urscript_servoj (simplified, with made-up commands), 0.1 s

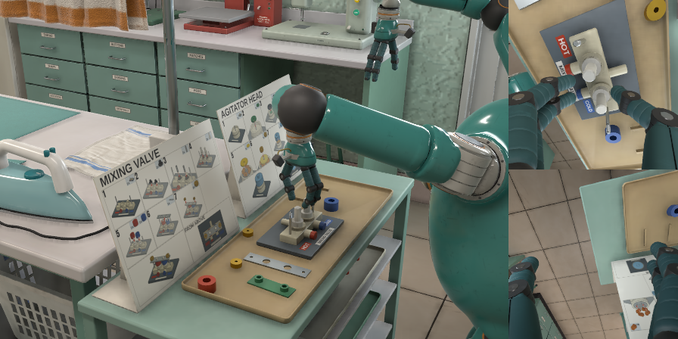R joints -38 147 70 78 127 -99 -57, 452 -272 324, 0 0 -100, 0 100 0, 126, tips 0 -75 146, 12 74 147, -12 74 147. L joints 116 69 -101 112 -70 75 47, 418 198 111, -7 1 -100, 97 -22 -7, 41, tips 0 29 146, 12 -28 147, -12 -28 146. Torso joints 471. Base. Camera -342 1385 798, 55 -73 -40, -80 -61 0
right: servoj([-0.6665, 2.5601, 1.2245, 1.3555, 2.2172, -1.7244, -0.9963])
right: rq_move(0)
right: set_thumb([0.000, -0.075, 0.146])
right: set_index([0.012, 0.074, 0.147])
right: set_middle([-0.012, 0.074, 0.147])
left: servoj([2.0207, 1.1992, -1.7646, 1.9482, -1.2183, 1.3090, 0.8251])
left: rq_move(173)
left: set_thumb([0.000, 0.029, 0.146])
left: set_index([0.012, -0.028, 0.147])
left: set_middle([-0.012, -0.028, 0.146])
set_torso([0.471])
set_base([0.000, 0.000, 0.0000])

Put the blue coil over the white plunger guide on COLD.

right: servoj([-0.6641, 2.5601, 1.2253, 1.3530, 2.2167, -1.7265, -0.9972])
left: servoj([2.0668, 1.0666, -1.7638, 1.9073, -1.1907, 1.2820, 0.9238])
left: rq_move(160)
left: set_thumb([0.000, 0.033, 0.146])
left: set_index([0.012, -0.032, 0.147])
left: set_middle([-0.012, -0.031, 0.146])
